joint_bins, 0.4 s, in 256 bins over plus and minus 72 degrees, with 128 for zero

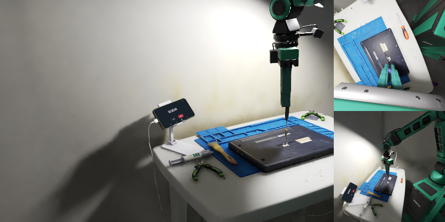R joints -66 21 -6 106 -1 53 -40, 527 415 169, 0 -2 -100, -98 -20 0, 9. Camera -418 359 460, 86 41 -31, 41 -91 -8

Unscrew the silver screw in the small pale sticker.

119 127 118 131 125 125 49 1
